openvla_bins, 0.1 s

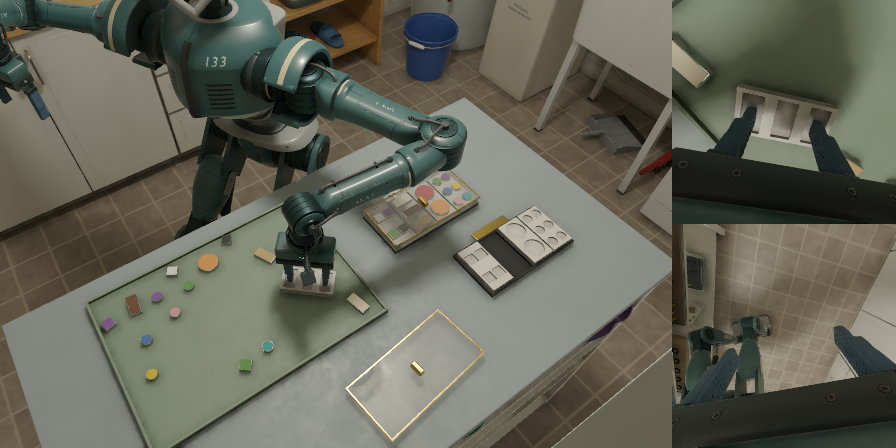R -710 -270 1199, 0 61 79, -88 -37 28, 110. L -58 109 1081, 0 61 79, -99 -10 7, 62. Base. Camera 958, 0 -61 -79

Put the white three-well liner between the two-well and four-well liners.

128 128 128 128 128 128 255 128 128 128 128 128 128 143 128 128 128
